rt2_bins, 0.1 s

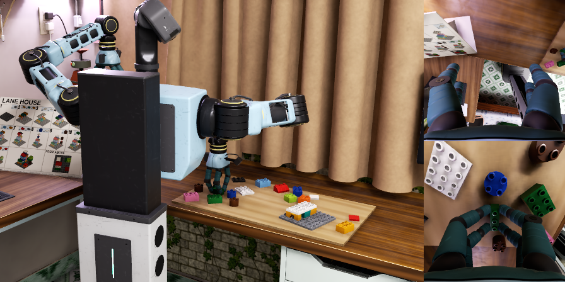R 428 -82 781, 0 0 -100, -98 18 0, 10, tips 19 -12 130, 19 14 131, -19 12 131, -19 -13 130. L 452 350 1105, 0 0 -100, 0 -100 0, 112, tips 19 66 131, 19 -66 131, -19 -66 131, -19 66 131. Base. Camera -1283 -651 1453, 91 32 -27, 33 -94 1

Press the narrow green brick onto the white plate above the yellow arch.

0 127 126 136 128 128 127 255 128 128 128 128 127 127 128 127 127 128 129 127 128 128 128 128 128 128 0 128 128 128 128 128 128 128 128 128 128 128 128 128 128 128
